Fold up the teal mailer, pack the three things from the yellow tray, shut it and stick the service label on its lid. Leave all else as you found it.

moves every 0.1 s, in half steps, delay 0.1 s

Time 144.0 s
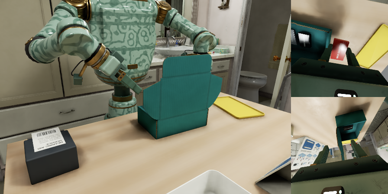C519 R492544394564570532455500589070e408517428 L555564453500600501589499545044e584515519

L429528406
L450548429
L475576461
L492592486
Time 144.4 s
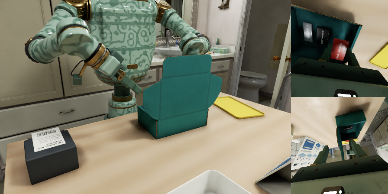C519 R492544394564570532455500589070e408517428 L544574437500600501589499545044e569519505

L500590500
L503574502
L503550502
L503530502498500499511
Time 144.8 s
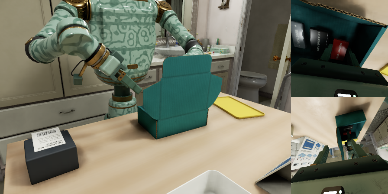C519 R492544394564570532455500589070e408517428 L544589437500600501589500545044e564524506

L502512504
hold
hold
L500500500
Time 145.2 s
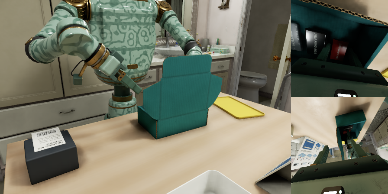C519 R492544394564570532455500589070e408517428 L544591437500600500589500545055e563525507

hold
L500496500
L500484500
L500466500
L500436500
L502408501
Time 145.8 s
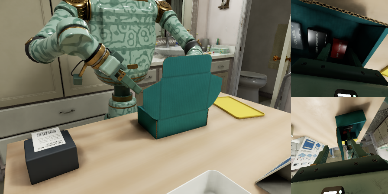C519 R492544394564570532455500589070e408517428 L544584437500600500589500545055e566523506

L500398500
R502500501500500500497 L501404503500502500497
R509508501 L499428509496514502500
R516518501500500500497 L498446515491530504497
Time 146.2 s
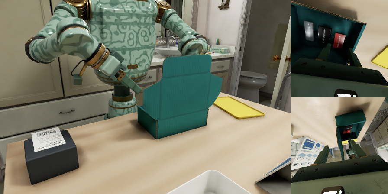C519 R492544394564570532455500589067e409517428 L544566437500600499590500544052e572516506

R522524502 L497438527483554508500e536498537
R525526506501500498497 L496422533478572510497e543498548
R531530515 L496416533472578506500e543496548
R536538518498502499497 L492416524469580504500e535498543
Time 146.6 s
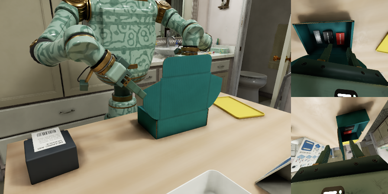C519 R497549395564569533455500589061e413520429 L543552443493599486600508503046e580515515

R534536517 L492420505464578501500
R526528514500500500497 L494426487459576498500
R516516508 L493430477455574496500
R507506504500500500497 L493432474454572495503e493522512
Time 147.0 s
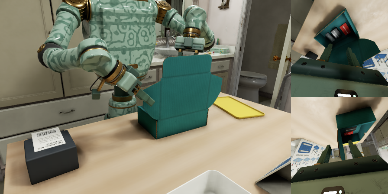C519 R504556398564569533455500589055e418523431 L542536443480592467585500448046e583516520

R502500501 L492432471454570495500e487520501
R499500502500500500497 L489432465458566495500e482512487
L482432442467548496500
R500498500500500500497 L473436415478530498500
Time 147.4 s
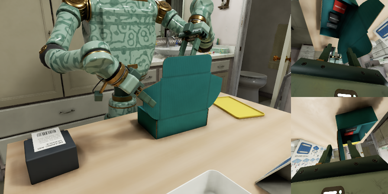C519 R504557398564569532455500589049e418524431 L540521436464581453551475418049e579518516

L468446388489514498500
R498498499500500500497 L465458372
L466476370
R499500502500500500497 L468494378
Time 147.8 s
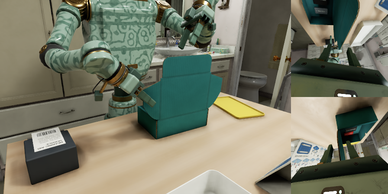C519 R504557398564570532455500589043e418523431 L534511412460578452542470415049e567506496

L465520409
R499498502500500500497 L462540441
L468542468
R500498500500500500497 L478532486
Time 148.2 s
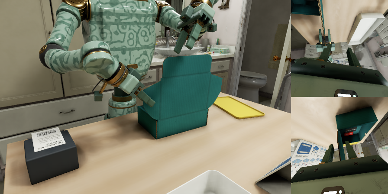C519 R504557398564570532455500589037e418523431 L526516395460578452542470415049e556502487

L488520497
R501500503500500500497 L496508500
R501498503
R499498502500500500497
